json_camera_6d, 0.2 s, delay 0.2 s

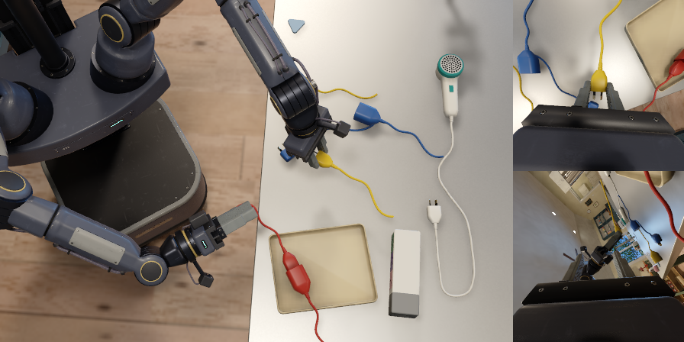R -17 81 1314, 87 -49 7, -16 -15 97, 55. L 133 -32 1400, 29 49 82, -51 81 -30, 29. Camera 1401, -4 -37 -93
{"right": {"position": [-0.017, 0.081, 1.314], "rotation": [0.464, 0.860, 0.212, -0.164, -0.152, 0.975], "gripper": 0.055}, "left": {"position": [0.133, -0.032, 1.400], "rotation": [0.809, 0.335, -0.483, -0.511, 0.806, -0.297], "gripper": 0.029}}

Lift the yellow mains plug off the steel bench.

{"right": {"position": [-0.002, 0.033, 1.326], "rotation": [0.591, 0.805, -0.039, -0.138, 0.149, 0.979], "gripper": 0.055}, "left": {"position": [0.084, -0.046, 1.366], "rotation": [0.640, 0.571, -0.514, -0.751, 0.607, -0.260], "gripper": 0.000}}
